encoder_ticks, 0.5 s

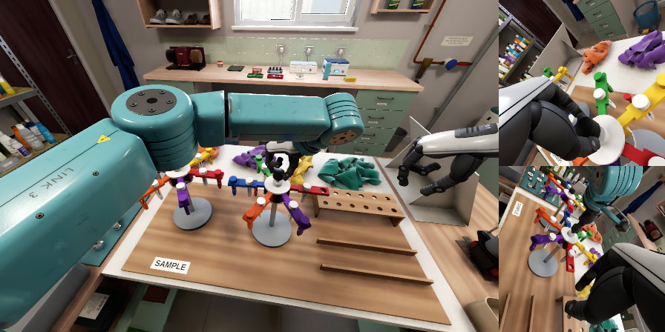R joints 97 74 -72 114 108 -72 -16, 420 -274 371, 0 0 -100, 54 84 0, 9, tips 15 29 124, 15 64 125, 6 43 74. L joints 103 -9 -97 67 73 -110 130, 507 -17 290, 0 0 -100, -53 -85 0, 15, tips 15 -26 124, 15 -67 125, 6 -45 65. Torso joints 366. Base. Head 8 41. Camera 133 12 631, 75 10 -65, 14 -99 0
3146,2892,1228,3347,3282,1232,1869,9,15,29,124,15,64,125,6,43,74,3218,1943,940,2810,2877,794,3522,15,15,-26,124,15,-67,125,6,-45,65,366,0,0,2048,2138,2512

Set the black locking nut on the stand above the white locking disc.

3146,2892,1228,3347,3282,1232,1868,9,15,29,124,15,64,125,6,43,74,3207,1939,937,2802,2873,800,3521,0,15,-31,123,15,-62,124,6,-44,66,366,0,0,2048,2138,2512
